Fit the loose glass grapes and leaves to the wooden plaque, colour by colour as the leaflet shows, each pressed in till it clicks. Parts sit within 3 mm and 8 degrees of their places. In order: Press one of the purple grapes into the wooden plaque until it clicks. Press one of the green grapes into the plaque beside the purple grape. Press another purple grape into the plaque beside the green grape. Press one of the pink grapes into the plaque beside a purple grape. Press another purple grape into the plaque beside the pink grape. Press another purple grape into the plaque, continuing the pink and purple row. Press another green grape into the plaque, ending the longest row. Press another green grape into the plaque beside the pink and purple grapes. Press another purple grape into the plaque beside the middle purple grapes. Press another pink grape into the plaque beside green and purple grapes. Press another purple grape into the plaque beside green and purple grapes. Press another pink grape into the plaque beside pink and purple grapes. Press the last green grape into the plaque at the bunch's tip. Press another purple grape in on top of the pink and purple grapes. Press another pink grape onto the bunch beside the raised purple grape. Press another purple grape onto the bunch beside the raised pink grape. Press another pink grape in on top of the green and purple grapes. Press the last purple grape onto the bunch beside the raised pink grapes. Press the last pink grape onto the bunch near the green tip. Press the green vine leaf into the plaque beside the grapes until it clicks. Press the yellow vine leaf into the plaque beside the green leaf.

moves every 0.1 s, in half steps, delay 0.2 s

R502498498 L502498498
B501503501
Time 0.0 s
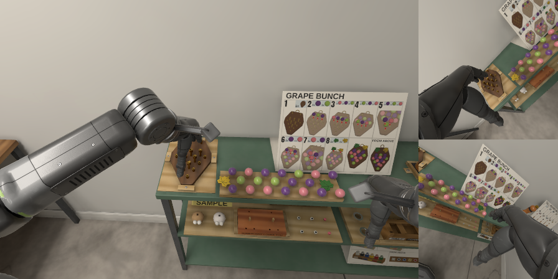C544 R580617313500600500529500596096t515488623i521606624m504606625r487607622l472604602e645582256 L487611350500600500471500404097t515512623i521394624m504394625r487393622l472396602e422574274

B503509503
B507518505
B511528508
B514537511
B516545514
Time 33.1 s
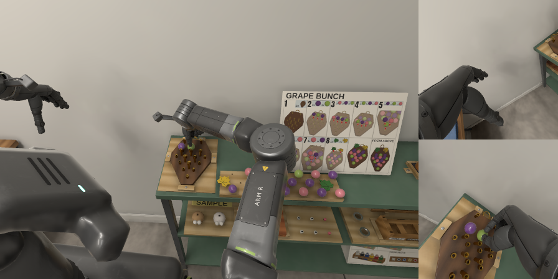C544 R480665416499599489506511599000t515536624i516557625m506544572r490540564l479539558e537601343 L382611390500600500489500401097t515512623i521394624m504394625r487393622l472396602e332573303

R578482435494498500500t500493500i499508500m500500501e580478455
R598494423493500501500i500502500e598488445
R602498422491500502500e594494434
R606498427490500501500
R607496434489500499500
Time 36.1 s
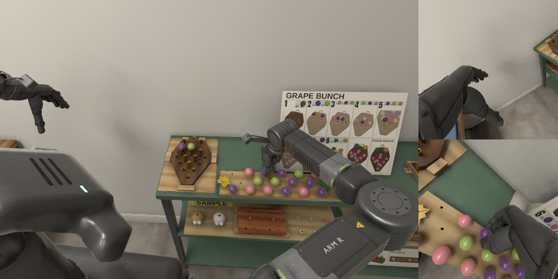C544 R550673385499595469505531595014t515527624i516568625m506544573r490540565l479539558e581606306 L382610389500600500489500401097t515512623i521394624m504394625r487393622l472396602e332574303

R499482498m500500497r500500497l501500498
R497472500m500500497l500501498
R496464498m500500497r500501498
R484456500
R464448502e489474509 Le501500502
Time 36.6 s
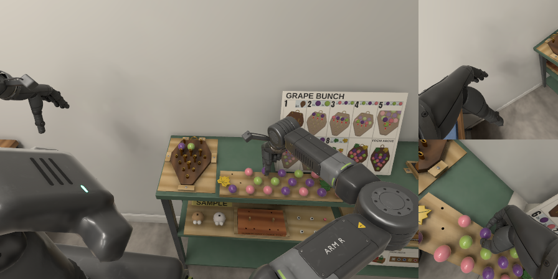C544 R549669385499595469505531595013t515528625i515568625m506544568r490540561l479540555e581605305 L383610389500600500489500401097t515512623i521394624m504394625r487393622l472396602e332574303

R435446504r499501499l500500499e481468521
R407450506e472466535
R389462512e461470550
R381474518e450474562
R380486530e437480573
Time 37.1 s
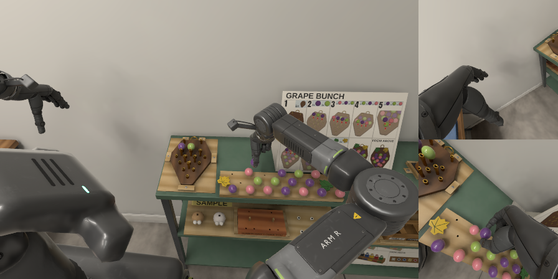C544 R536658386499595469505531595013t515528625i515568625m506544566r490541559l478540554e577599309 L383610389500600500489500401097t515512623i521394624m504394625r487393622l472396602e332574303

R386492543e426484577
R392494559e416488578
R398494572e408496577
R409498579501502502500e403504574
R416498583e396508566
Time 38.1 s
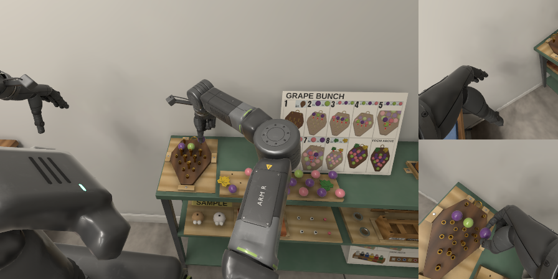C544 R490657414498595468506532595013t515528625i515568625m506544566r490541559l478540554e538597341 L382611389500600500489500401097t515512623i521394624m504394625r487393622l472396602e332574303

hold
hold
hold
hold
hold
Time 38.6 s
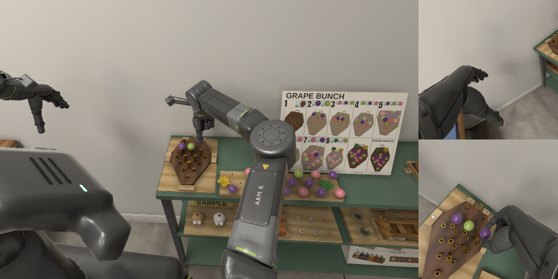C544 R489658415498595469506531595013t515528625i515568625m506544566r490541559l478540554e536598343 L382610389500600500489500401097t515512623i521394624m504394625r487393622l472396602e332574303

R504496499
hold
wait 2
R500520497
R499540496
R500546494
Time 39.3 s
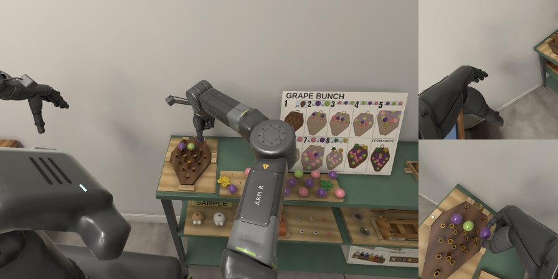C544 R490658415498595469506531595013t515528625i515568625m506544566r490541559l478540554e536598343 L382611389500600500489500401097t515512623i521394624m504394625r487393622l472396602e332574303

R502534496
R502522499
R502516499
R502508499
Rt499507498
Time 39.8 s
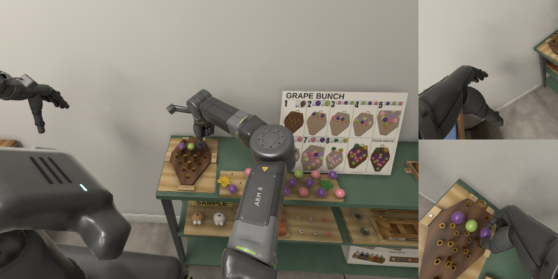C544 R490667415498595469506531595013t515528625i515568625m506544566r490541559l478540554e537602343 L382611389500600500489500401097t515512623i521394624m504394625r487393622l472396602e332574303

hold
hold
Rt500503499i501496499
Rt501500500i500501500
Rt501499500
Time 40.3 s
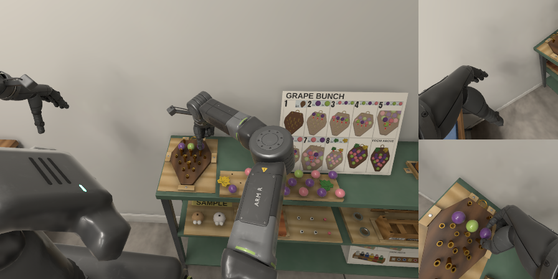C544 R489668415498595469506531595013t514528624i515568625m506544566r490541559l478540554e537603343 L382611389500600500489500401097t515512623i521394624m504394625r487393622l472396602e332574303

Rt501499500i500502500
Rt501498500i500502500
Rt500497500i500503500
Rt500496500i500501500
Rt500496500m500500503r500500502l500500502
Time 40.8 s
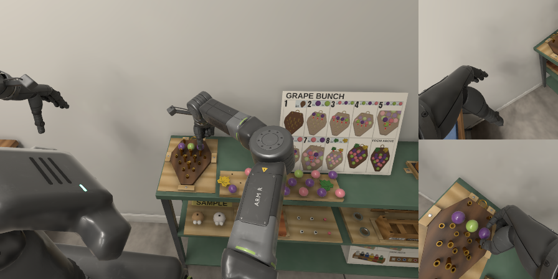C544 R490668415498595469506531595016t515526624i515570625m506544566r490541559l478540554e537603343 L382611389500600500489500401097t515512623i521394624m504394625r487393622l472396602e332574303

R502494499m500500505r500499505l500500503
R501486502503500500500m500500506l500500503
R501478504507500499500r500500504
R501474502511500498500r500500502l500500502
R503478497517500498500t500506500i500495500m500500502r500500502l501499503e516474488
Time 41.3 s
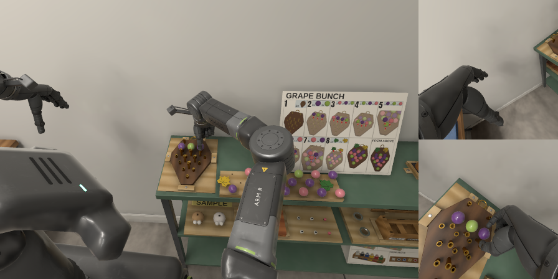C544 R490667415498595470506530595021t515522624i515572625m506544571r490540563l478540556e537603343 L382611389500600500489500401097t515512623i521394624m504394625r487393622l472396602e332574303

R501486492524500500500t500512500i500489500e528476484
R502492490524500500500t500512500i500488500
R501498489518500500500t501504499i501496499
R502500493511500501500t502517494i503484494m500500498r500500498l500500498
R499504496t500503500i500498500m499500500r501500500l500499500
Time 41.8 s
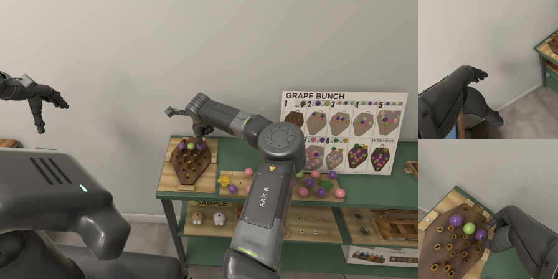C544 R489663416499599484506516599007t515531624i515563626m506543574r490540566l479539559e542598340 L382611389501600500489500401097t515512623i521394624m504394625r487393622l472396602e332574303

R502508499502500499500t501509497i501491497m500500499r500500499l500500499
R502512499t502518492i503482491m500500497r500500498l500501498
R503518497t499496502i499504502m500500501r500500501l500500501
R502526496t500502500i500499500m500500501r500500501l501500501
R503532497t502515494i501488494m500500499r500501498l501500499
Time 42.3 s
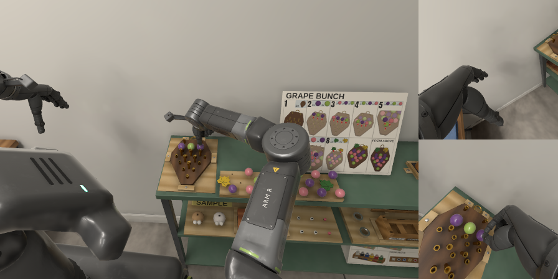C544 R489665415499599490506510599000t516541622i517552622m506544572r490540565l478539558e543598340 L382611389500600500489500401097t515512623i521394624m504394625r487393622l472396602e332574303

Ri503484493m500500497r500500497
R505528496t502512496i502489496m500500497r500500497l500500497
Rt501507498i500496499m500500497r500500497l500500498
Rt500503499i498501500m500500497l500501498
R506526495
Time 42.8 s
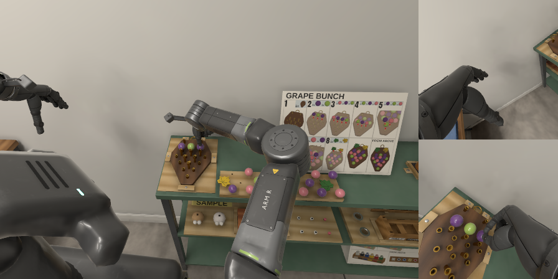C544 R489665416499600491506509599000t515538623i519552623m506544571r490540563l479540557e543599340 L382610389501600500489500401097t515512623i521394624m504394625r487393622l472396602e332574303

R506508495t502501500i499503501m500500501r500500501l500500501
R509488495t502496501i499507502m500499503r500500502l500499503
R516470488t501487502i498515503m500500505l500498503e512482490
R528458481t500481502i499518502m500500505r500500502l501499503e527474479
R557466459503500500500t500486501i499513501m500500502r500500502l500500502e557474462
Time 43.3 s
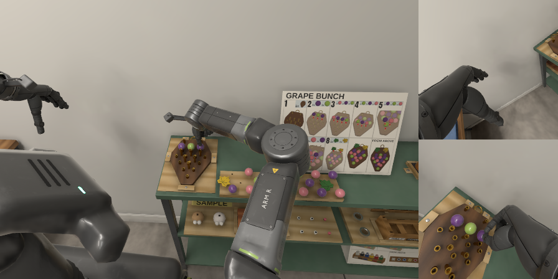C544 R489665415500599489506511599000t515538623i516556624m506543570r490540562l479540556e543599340 L382611389500600500489500401097t515512623i521394624m504394625r487393622l472396602e332574303

R585486439503500500500t500493500m500500501r500500502e583488444
R603494429506500500500r500500502e600494426 Le502498499
R607500428506498500500e598502418
R606500430506498500500e591510413
R603498429507498499500e586514404
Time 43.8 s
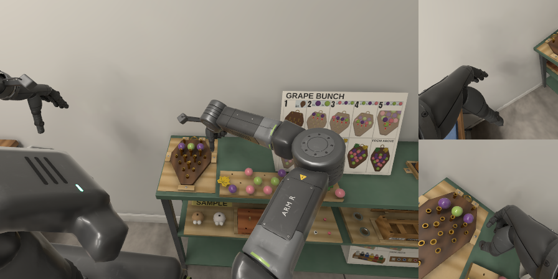C544 R504659405499600492506508599022t515521625i515573626m506543574r490540565l478539559e559594329 L382611389501600500489500401097t515512623i521394624m504394625r487393622l472396602e332573303

R600504429507500499500e579520399
R593512436506500500500
R570522453504500499500
R545530469503500500500
R518522487
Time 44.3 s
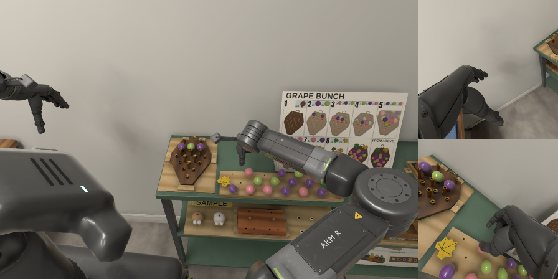C544 R529660389499600498505502600022t515521625i515573626m506543574r490540566l478539559e579598306 L382610389501600500489500401097t515512623i521394624m504394625r487393622l472396602e332573303

R505510496500500500500
R499500498
hold
hold
R502516499
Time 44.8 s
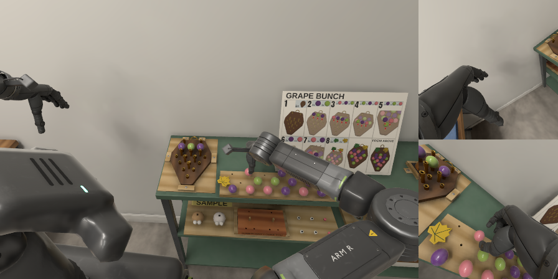C544 R535665385500600500505500600022t515521625i515573626m506543574r490540566l478539559e583602300 L382610389500600500489500401097t515512623i521394624m504394625r487393622l472396602e332573303

R500532500
R500540500
R500532500t500504500i500496500
R499520498t500510500i500490500
R499508498t500503499i500497499
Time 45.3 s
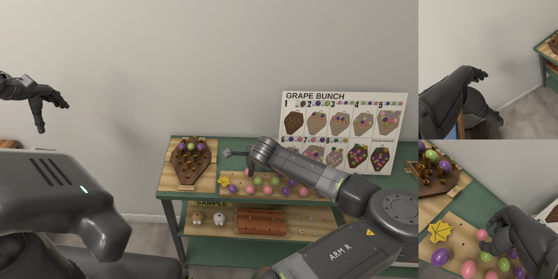C544 R535670385500600500505500600022t515521625i515573626m506543574r490540566l478539559e583604301 L383610389500600500489500401097t515512623i521394624m504394625r487393622l472396602e332573303

Rt501507498i501493498m500500498r500500498l501500499
Rm500500497r500500497l501500497
Rm500500497
Rm500500497r500500497l500500497
Rm500500497r500500497
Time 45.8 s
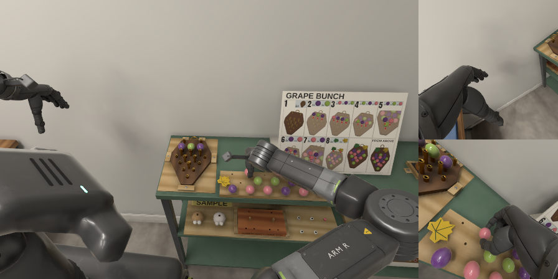C544 R535673385500600500505500600014t515526624i515567625m506543572r490540564l479539558e583605301 L382610389500600500489500401097t515512623i521394624m504394625r487393622l472396602e332573303

Rm500500497l500501498
Rm500500497r499501498
R499498498
hold
hold
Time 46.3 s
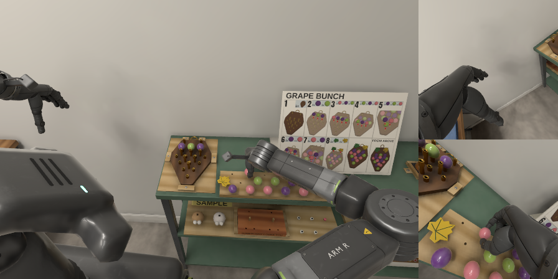C544 R535673385500600500505500600014t515527624i515567625m507544568r490540560l479540554e583605301 L382610389500600500489500401097t515512623i521394624m504394625r487393622l472396602e332573303

R499488498
R499478498
R497466500e497484497
R492464499e494480502
R479456503
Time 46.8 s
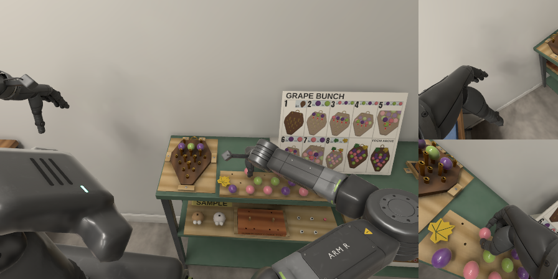C544 R534671385500600500505500600014t515527624i515567625m507544566r490541560l479540554e583604301 L383610389500600500489500401097t515512623i521394624m504394625r487393622l472396602e332573303

R460452506
R435448514
R415452521
R400464528e445466574
R395478535e432464580
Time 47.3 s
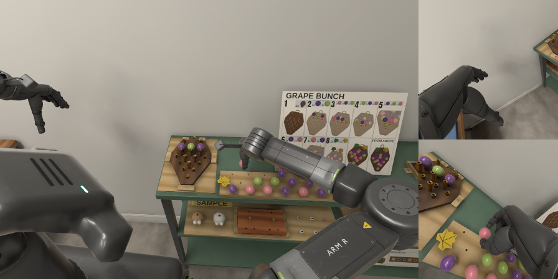C544 R527661387500600500505500600014t515527624i515567625m507544566r490541560l478540554e580599305 L383610389500600500489500401097t515512623i521394624m504394625r487393622l472396602e332573303

R395490535
R395494535
R394494534
R393494535e413488568
R393496535e406488563
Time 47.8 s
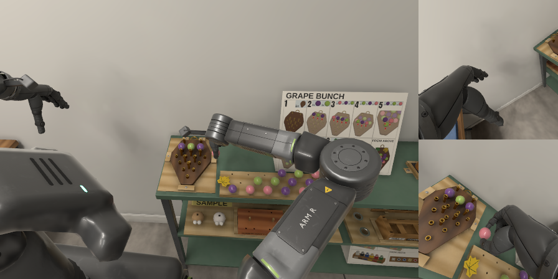C544 R502656395500600499505501600014t515527624i515567625m507544566r490541560l478540554e564592323 L382611389500600500489500401097t515512623i521394624m504394625r487393622l472396602e332573303

R395496535
R401500533
R407504530501502502500
R430508523
R455512515
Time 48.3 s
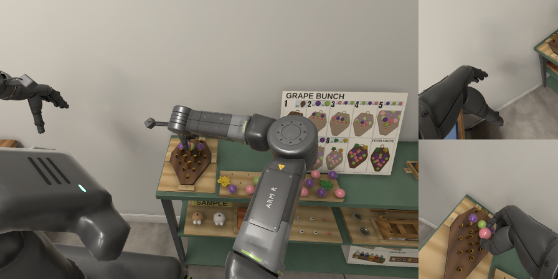C544 R476655404500600499505501600014t515527624i515567625m507544566r490541560l478540554e542591338 L382611389500600500489500401097t515512623i521394624m504394625r487393622l472396602e332573303

R481510506
R494502500
hold
hold
hold
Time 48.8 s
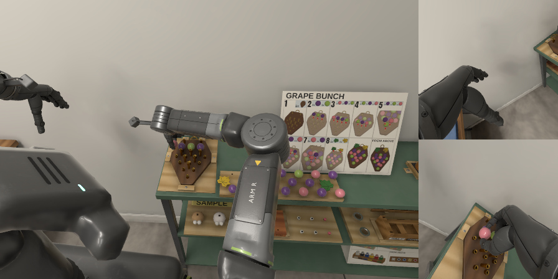C544 R465658408500600500506500600014t515527624i515567625m507544566r490541560l478540554e532594343 L382611389500600500489500401097t515512623i521394624m504394625r487393622l472396602e332573303

hold
hold
R504498499
hold
R503498497
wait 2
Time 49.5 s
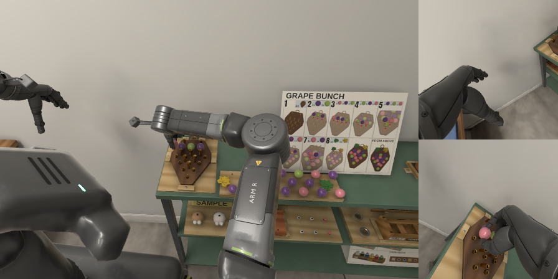C544 R466658408499600500506500600014t515527624i515567625m507544566r490541560l478540554e532594343 L382611389500600500489500401097t515512623i521394624m504394625r487393622l472396602e332573303

R503518497e494500502
R505538496e492512507
R502544496
R502534496
R500522497
R503518497
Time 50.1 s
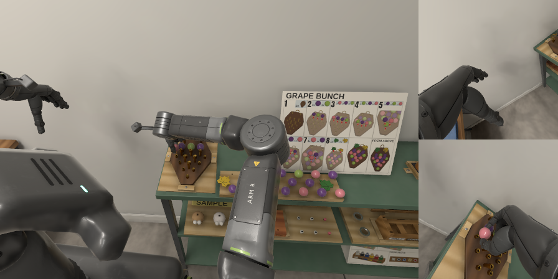C544 R466664407500600500506501600014t515527624i515567625m507544566r490541560l478540554e532596344 L382611389500600500489500401097t515512623i521394624m504394625r487393622l472396602e332574303

R502510499
hold
hold
hold
R503506497t500509498i501491498
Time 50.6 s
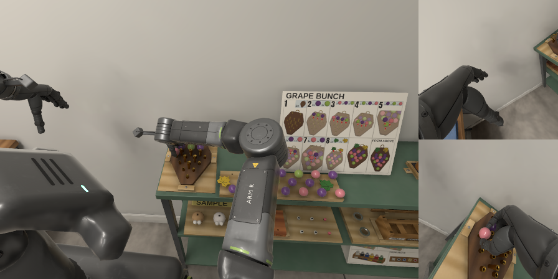C544 R466668408499600500506500600014t515527624i515567625m507544566r490541560l478540554e531598344 L382611389500600500489500401097t515512623i521394624m504394625r487393622l472396602e332574303

R503514497t501521494i503479493
R503522497t503534487i505467486m500501500r500501499l500501499
R503528497t505539483i507462482m500501498r500501498l500501498
R503528497499500498500t505539482
Rm500501497r500501498l500501498
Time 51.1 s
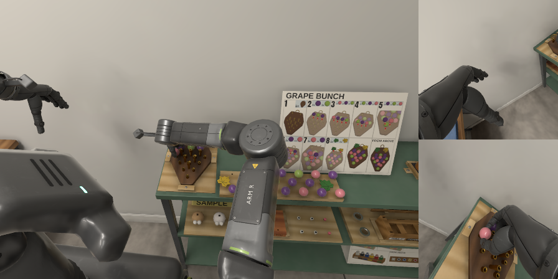C544 R466669408499600501506500600012t515528624i516566625m507544566r490541559l478541554e532599344 L382610389500600500489500401097t515512623i521394624m504394625r487393622l472396602e332574303

R503524497i507463482r500501498
hold
hold
R503512497t502520493i503480493
R503500497t499500500i499500500r500500501
R504496499t500499500i500501500
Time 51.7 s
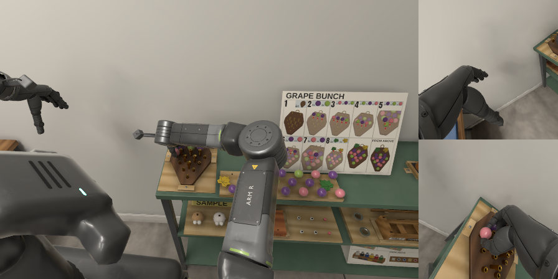C544 R465670407499600501506499600012t514529623i515566625m507545563r490543556l478542551e531600345 L382610389500600500489500401097t515512623i521394624m504394625r487393622l472396602e332574303

R504492499t500498500i500501500
R507470496i500502500e500478494
R515448493t501498500i500503500
R547440481500500500500t501495500i500505500m500499504r500500502l501498502
R581460465496500501500t501495501i500503501m500498507r500500504l500499503
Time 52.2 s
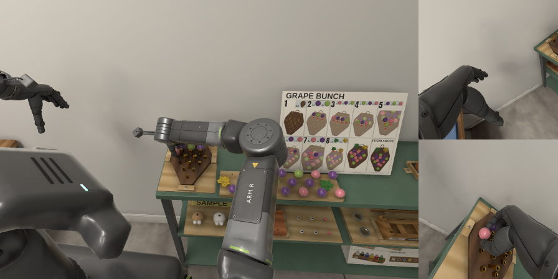C544 R466667408500600500506500600016t514526623i515569625m507545563r490543557l478542551e532598344 L382610390500600500489500401097t515512623i521394624m504394625r487393622l472396602e332573303

R608476457493500501500m500498508r500498506l501498505e596482452
R615490453493500501500m500500506r500499504l500499504e599488443
R618496453493500501500m500500504l500500503e595496439
R615498453493500501500r500500502l500500502e593502433
R617500454492498499500m500500502r500500502
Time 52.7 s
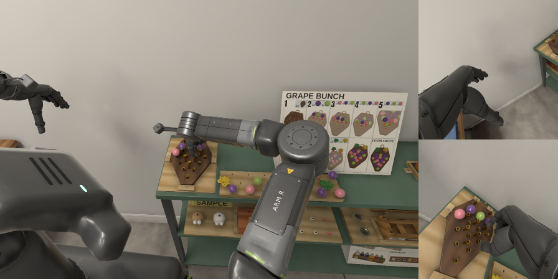C544 R487659399499600496506504600022t515521624i515573626m507543572r490541563l478540557e549592335 L382611389500600500489500401097t515512623i521394624m504394625r487393622l472396602e332573303

R619496457492498499500l501500501
R619498460490500501500r500499501l501500501
R619498463490500501500r500499501e564514424
R620496465490500501500
R619496466492500499500r500500501l500499501
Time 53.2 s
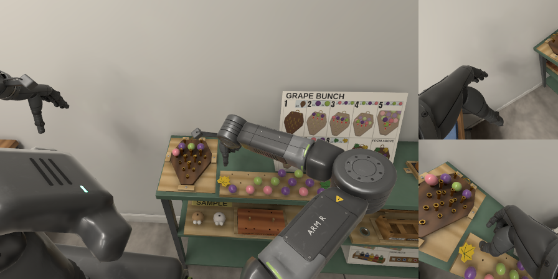C544 R516659388499599489506511599022t515521624i515573626m507543574r490541565l479540559e571595317 L382611389501600500489500401097t515512623i521394624m504394625r487393622l472396602e332573303

R620496467492500499500
R620496470492500499500
R624494472492500499500e530520434
R621496472492500499500e522514443
R618502472492500499500
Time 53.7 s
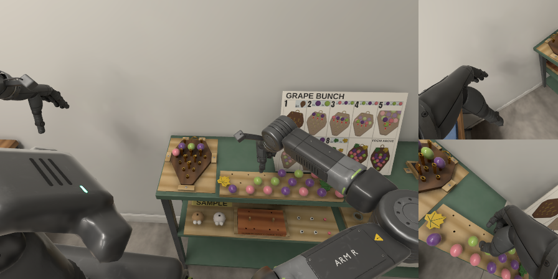C544 R545659381498598482505518598022t515521624i515573626m507543574r490540566l479539560e583600298 L383610389500600500489500401097t515512623i521394624m504394625r487393622l472396602e332573303

R610510474
R582522479494498500500
R550528488
R520520496496500498500
R506508498
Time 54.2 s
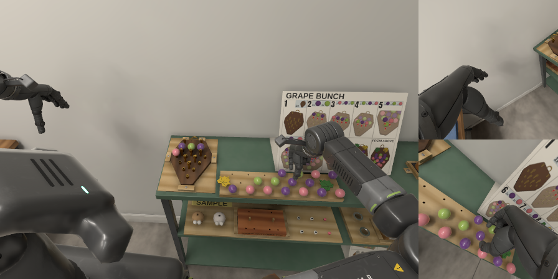C544 R570661374498597477504523597022t515521624i515573626m507543574r490540566l479539560e588605286 L383610389500600500489500401097t515512623i521394624m504394625r487393622l472396602e332573303

hold
hold
hold
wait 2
R496498501
hold
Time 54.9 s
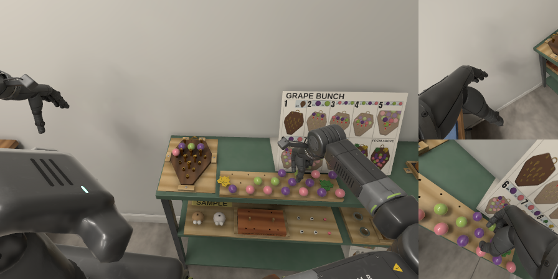C544 R572663374499597476505524597022t515521624i515573626m507543574r490540566l479539560e588606286 L383610389500600500489500401097t515512623i521394624m504394625r487393622l472396602e332573303

hold
hold
R499520498
R499542498
R499548498
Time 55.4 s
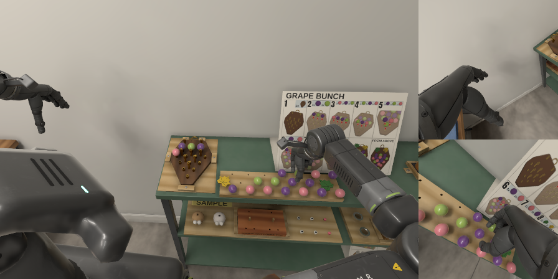C544 R572663374499597476505524597022t515521624i515573626m507543574r490540566l479539560e588606286 L383610389500600500489500401097t515512623i521394624m504394625r487393622l472396602e332573303

R500538500t500503500i500495499
R499522498t500508500i500493499
R499508498t500511500i500494500
R499500498t500504500i500496500
Rt500501500i500499500
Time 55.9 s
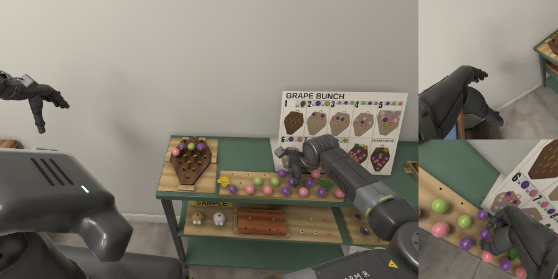C544 R572673374499597476505524597015t515525624i515568625m507543574r490540566l479539560e588608287 L383610389500600500489500401097t515512623i521394624m504394625r487393622l472396602e332573303

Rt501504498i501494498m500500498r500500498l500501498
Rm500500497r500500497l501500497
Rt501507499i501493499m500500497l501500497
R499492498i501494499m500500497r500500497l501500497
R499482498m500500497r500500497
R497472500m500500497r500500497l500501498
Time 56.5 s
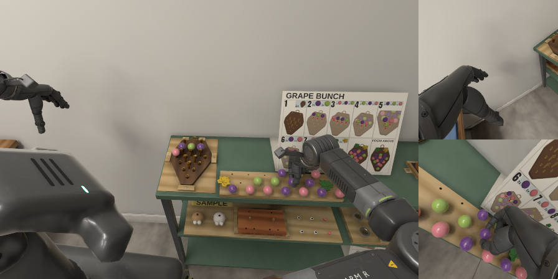C544 R572673374499597476505524597014t515526624i515567625m507543571r490540563l479539557e588608287 L383610389500600500489500401097t515512623i521394624m504394625r487393622l472396602e332573303

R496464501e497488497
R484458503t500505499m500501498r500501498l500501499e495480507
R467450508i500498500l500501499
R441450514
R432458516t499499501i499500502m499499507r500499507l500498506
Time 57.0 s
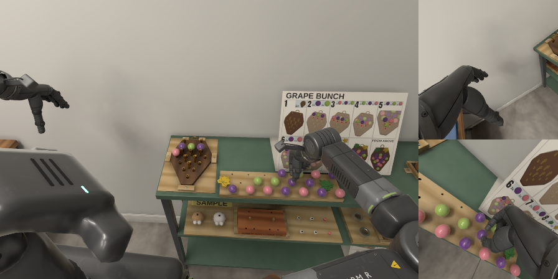C544 R570665375499597476505524597005t516533624i516561624m507544567r490541560l479540554e588606287 L383610389500600500489500401097t515512623i521394624m504394625r487393622l472396602e332573303

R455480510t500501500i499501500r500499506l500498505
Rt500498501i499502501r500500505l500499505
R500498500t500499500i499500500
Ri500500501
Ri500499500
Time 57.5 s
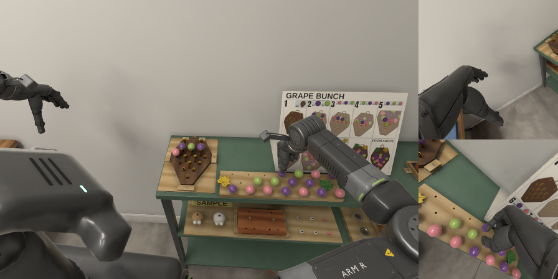C544 R560659377499597476505524597005t515532624i515562625m506543574r490540565l478539559e586603291 L382611389500600500489500401097t515512623i521394624m504394625r487393622l472396602e332573303

Rt500499500i500501500
R510498496t500493500i500507499
R526500491t500489501i500511500
R544504486t500491500
R554510483
R546516486
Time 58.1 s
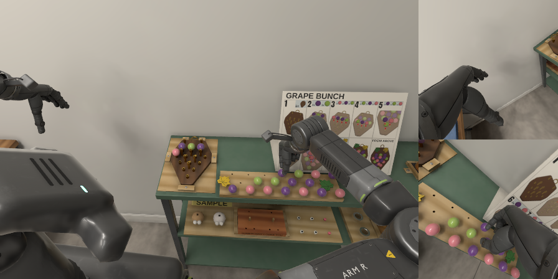C544 R562659377499597476505524597014t515526624i516567625m506543574r490540566l478539560e586603290 L382610389500600500489500401097t515512623i521394624m504394625r487393622l472396602e332573303

R532520491t500499500
R515516495
hold
hold
hold
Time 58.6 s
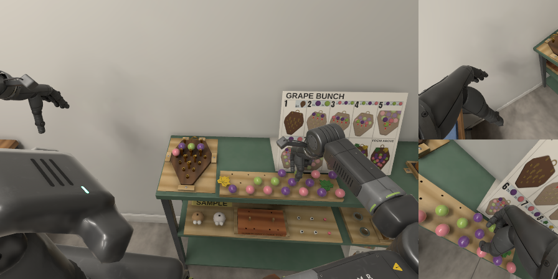C544 R571663374499597476505524597022t515521624i516572626m506543574r490540566l478539560e588606286 L383610389500600500489500401097t515512623i521394624m504394625r487393622l472396602e332573303

R497520500
R496540498
R497550497
R499538498t500503500i499497500
R500522500t500509500i499491500
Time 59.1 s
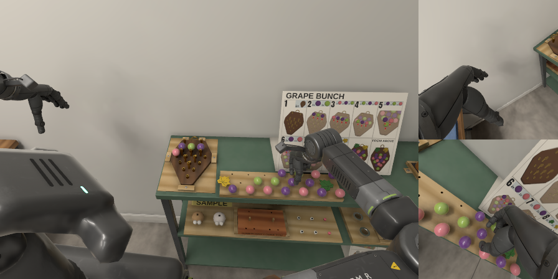C544 R571668374499597476505524597022t515521624i516573626m506543574r490540566l478539560e588607286 L383610389500600500489500401097t515512623i521394624m504394625r487393622l472396602e332573303

Rt500502500i500497500
Rt501506499i501493498m500500498r500500498l501500498
R499498498t501506498i501494498m500500497r500500497
Rt500507499l501500497
Rm500500497r500500497
